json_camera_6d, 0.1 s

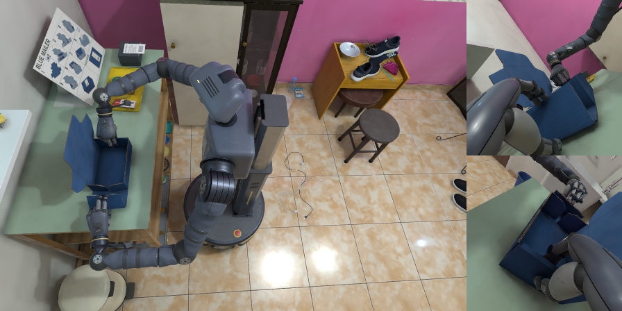R -552 -61 1273, -9 55 83, 13 83 -54, 4, tips 16 36 124, 22 55 124, 7 55 123, -10 44 56, -22 41 50. L -527 209 1132, -22 -44 87, 5 89 46, 64, tips 15 -7 124, 24 -87 125, 6 -86 125, -10 -40 66, -21 -40 59. Base. Camera 1184, 8 -47 -88
{"right": {"position": [-0.552, -0.061, 1.273], "rotation": [0.988, -0.060, 0.144, 0.129, 0.832, -0.539], "gripper": 0.004, "thumb": [0.016, 0.036, 0.124], "index": [0.022, 0.055, 0.124], "middle": [0.007, 0.055, 0.123], "ring": [-0.010, 0.044, 0.056], "little": [-0.022, 0.041, 0.050]}, "left": {"position": [-0.527, 0.209, 1.132], "rotation": [0.974, -0.145, 0.171, 0.052, 0.887, 0.460], "gripper": 0.064, "thumb": [0.015, -0.007, 0.124], "index": [0.024, -0.087, 0.125], "middle": [0.006, -0.086, 0.125], "ring": [-0.010, -0.040, 0.066], "little": [-0.021, -0.040, 0.059]}, "base": [0.000, 0.000, 0.000]}

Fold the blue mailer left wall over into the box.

{"right": {"position": [-0.552, -0.057, 1.280], "rotation": [0.990, -0.064, 0.125, 0.122, 0.829, -0.546], "gripper": 0.000, "thumb": [0.018, 0.060, 0.114], "index": [0.021, 0.046, 0.120], "middle": [0.006, 0.047, 0.119], "ring": [-0.010, 0.043, 0.056], "little": [-0.021, 0.041, 0.050]}, "left": {"position": [-0.530, 0.200, 1.138], "rotation": [0.974, -0.145, 0.172, 0.062, 0.907, 0.416], "gripper": 0.065, "thumb": [0.015, -0.006, 0.124], "index": [0.024, -0.086, 0.126], "middle": [0.006, -0.087, 0.125], "ring": [-0.010, -0.039, 0.066], "little": [-0.021, -0.040, 0.060]}, "base": [0.000, 0.000, 0.000]}
